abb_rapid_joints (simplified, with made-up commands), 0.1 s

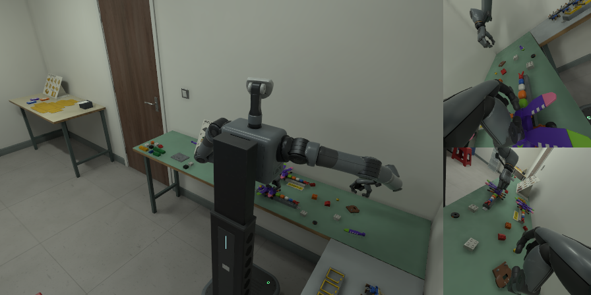R joints 37 81 -72 62 -33 65 67, 494 -458 927, -1 0 -100, 26 97 0, 14, tips 17 25 107, 26 67 109, 6 44 75, -13 41 67. L joints 5 41 -58 125 29 -53 -6, 340 7 850, 0 -1 -100, -34 94 -1, 4, tips 17 -31 108, 25 -57 109, 6 -45 64, -13 -42 57. Torso joints 762. Base. Camera -986 -601 1889, 70 54 -46, 61 -79 0
T_ROB_R: MoveAbsJ [36.8,81.0,-71.5,61.6,-33.0,64.5,67.5], v10, fine, tool0;
T_ROB_R: g_MoveTo 13.5;
T_ROB_R: Set_thumb [17.0,25.5,107.3];
T_ROB_R: Set_index [25.8,67.4,108.6];
T_ROB_R: Set_middle [5.6,43.7,74.9];
T_ROB_R: Set_ring [-13.1,40.6,67.3];
T_ROB_L: MoveAbsJ [5.0,41.1,-57.8,124.6,28.8,-52.8,-5.8], v10, fine, tool0;
T_ROB_L: g_MoveTo 3.6;
T_ROB_L: Set_thumb [16.6,-30.9,107.6];
T_ROB_L: Set_index [24.8,-57.0,109.0];
T_ROB_L: Set_middle [5.6,-45.0,63.7];
T_ROB_L: Set_ring [-13.5,-42.1,56.9];
Set_torso [761.5];
Set_base [0.0,0.0,0.0];

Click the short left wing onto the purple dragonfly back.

T_ROB_R: MoveAbsJ [36.8,81.1,-71.5,61.7,-33.0,64.5,67.5], v10, fine, tool0;
T_ROB_R: Set_thumb [17.3,24.9,107.3];
T_ROB_R: Set_index [26.1,67.6,109.2];
T_ROB_R: Set_middle [5.6,43.7,75.0];
T_ROB_R: Set_ring [-13.0,40.6,67.2];
T_ROB_L: MoveAbsJ [4.8,41.2,-57.9,124.3,28.8,-52.4,-6.0], v20, fine, tool0;
T_ROB_L: g_MoveTo 0.0;
T_ROB_L: Set_thumb [18.5,-39.9,103.4];
T_ROB_L: Set_index [23.8,-48.0,103.9];
T_ROB_L: Set_middle [5.6,-44.4,64.3];
T_ROB_L: Set_ring [-13.3,-41.7,57.0];
